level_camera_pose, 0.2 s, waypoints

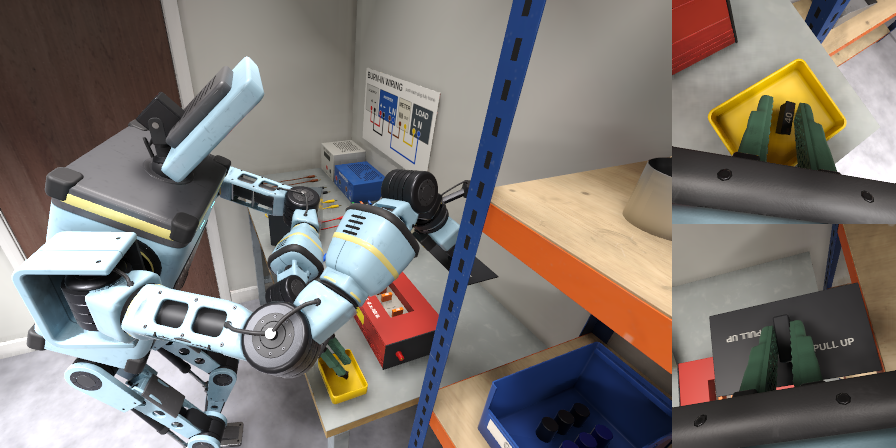R 254 419 584, 61 76 24, 35 1 -94, 13. L 27 695 524, 59 76 -27, -41 0 -91, 21. Base. Camera 746, 1 52 85, 100 -2 0
R563605396561576524535501406013 L507674381559576473459500409021 B500500500

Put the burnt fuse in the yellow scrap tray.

R563605396561576524535501406000 L507664381561576479467500406021
